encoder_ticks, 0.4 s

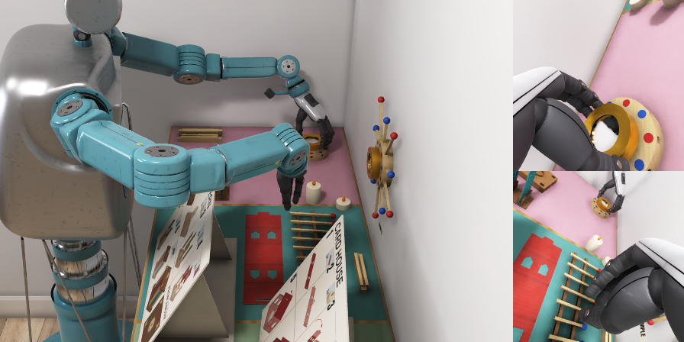R joints 118 65 -115 103 118 -50 -37, 490 -269 191, 0 0 -100, 45 89 0, 12, tips 15 33 125, 21 60 125, 4 60 125. L joints 68 22 -38 40 70 -63 -48, 671 245 43, 1 0 -100, -69 73 0, 62, tips 16 -8 124, 22 -85 125, 4 -85 125. Torso joints 287. Base. Camera 191 -1539 1067, 15 84 -52, 99 -17 1
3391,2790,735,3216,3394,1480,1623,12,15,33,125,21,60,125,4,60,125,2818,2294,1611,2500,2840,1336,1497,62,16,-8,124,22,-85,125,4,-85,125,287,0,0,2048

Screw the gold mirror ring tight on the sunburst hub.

3391,2790,735,3216,3394,1480,1624,12,15,33,125,21,60,125,4,60,125,2803,2307,1604,2542,2807,1344,1591,67,16,-5,124,22,-88,125,4,-86,125,287,0,0,2048
